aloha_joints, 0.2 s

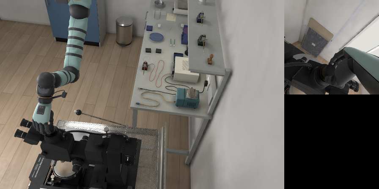R joints 0 44 92 0 -98 0, 657 10 514, 1 0 -100, 100 -1 1, 32, tips 15 23 124, 23 70 126, 5 70 126, -12 64 122, -32 64 110. Torso joints 573. Base. Camera 1290 467 1548, -67 -3 -75, -12 99 6
[0.007, 0.766, 1.602, 0.002, -1.711, 0.000, 0.34, 0.015, 0.023, 0.124, 0.023, 0.070, 0.126, 0.005, 0.070, 0.126, -0.012, 0.064, 0.122, -0.032, 0.064, 0.110, 0.573, 0.000, 0.000, 0.000]

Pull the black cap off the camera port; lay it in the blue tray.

[0.009, 0.726, 1.739, 0.008, -1.743, -0.007, 0.18, 0.018, 0.047, 0.117, 0.022, 0.054, 0.121, 0.005, 0.060, 0.123, -0.012, 0.064, 0.122, -0.032, 0.064, 0.110, 0.573, 0.000, 0.000, 0.000]
